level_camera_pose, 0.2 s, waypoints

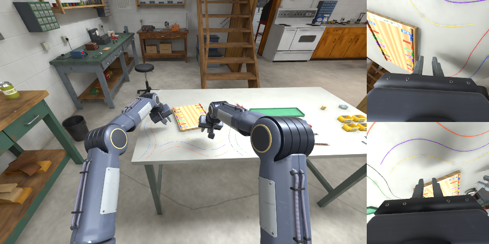R 120 550 612, -12 89 44, -99 -15 5, 22. L -95 562 702, 28 87 40, -86 41 -30, 22. Camera 627, 0 63 78, 100 0 0
R530637403488589544401485505022 L476641426528587540414541470022

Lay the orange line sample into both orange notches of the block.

R537637399490592538402483514022 L475640421524590535420539454022
